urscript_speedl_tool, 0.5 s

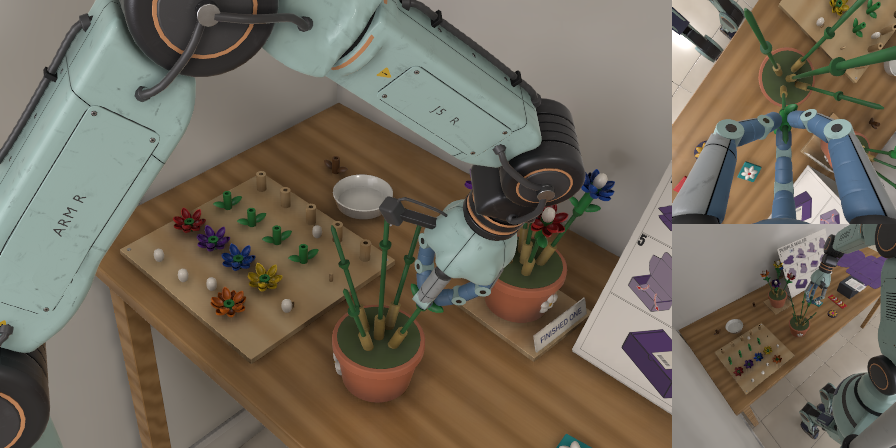R 118 682 703, -27 93 25, 60 -4 80, 8, tips 0 -11 146, 12 6 146, -10 6 146. Base. Camera 1658, 1 64 77, 100 -2 0

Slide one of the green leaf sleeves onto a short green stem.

speedl(in_tool([0.000, 0.000, 0.000, 0.00, 0.00, 0.00]), a=5)
rq_move(207)
set_thumb([0.000, -0.026, 0.003])
set_index([0.021, 0.014, 0.004])
set_middle([-0.022, 0.013, 0.004])
set_base([0.000, 0.000, 0.000])
